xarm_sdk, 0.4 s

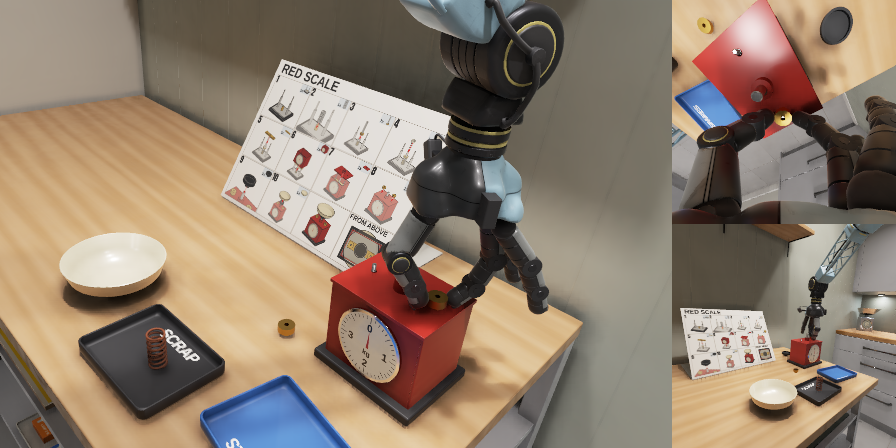R 602 -516 155, 0 1 -100, 50 -87 -1, 22, tips 0 -25 175, 30 109 168, 0 20 178, -30 109 168. Camera 72 -541 514, 84 25 -49, 34 -94 9
arm.set_servo_cartesian([602.4, -515.9, 154.8, -179.6, -0.2, 30.0])
arm.set_gripper_position(125)
arm.move_thumb(0.0, -25.4, 175.3)
arm.move_index(30.3, 109.0, 168.2)
arm.move_middle(0.0, 20.4, 177.7)
arm.move_ring(-30.3, 108.5, 168.5)

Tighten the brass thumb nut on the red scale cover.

arm.set_servo_cartesian([602.6, -514.6, 154.9, -179.7, -0.1, 75.1])
arm.set_gripper_position(145)
arm.move_thumb(0.0, -26.9, 175.3)
arm.move_index(30.3, 110.1, 168.2)
arm.move_middle(0.0, 22.3, 177.7)
arm.move_ring(-30.3, 109.6, 168.5)
